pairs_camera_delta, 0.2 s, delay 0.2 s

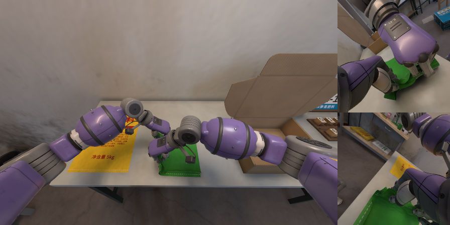R -39 197 509, -1 69 72, -100 -1 1, 0, tips 14 35 125, 23 49 125, 6 52 126, -10 40 62. L -33 128 573, 0 69 72, -100 0 0, 0, tips 15 -35 125, 23 -49 125, 6 -50 125, -10 -43 56. Base. Head 0 46. Camera 1385, 0 -70 -72

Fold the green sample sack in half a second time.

R: position x=+39 y=-15 z=-16 rotation rx=-0.5 ry=+0.0 rz=-0.4 thumb thumb_x=+3 thumb_y=+19 thumb_z=-7 index index_x=-3 index_y=-8 index_z=-3 middle middle_x=-1 middle_y=-10 middle_z=-5 ring ring_x=+0 ring_y=+1 ring_z=-4 | L: position x=+36 y=-14 z=-13 thumb thumb_x=+2 thumb_y=-19 thumb_z=-7 index index_x=-2 index_y=+8 index_z=-3 middle middle_x=-1 middle_y=+9 middle_z=-5 ring ring_x=+0 ring_y=+0 ring_z=+0 | base forward=+0 left=+0 turn_left=+0.0
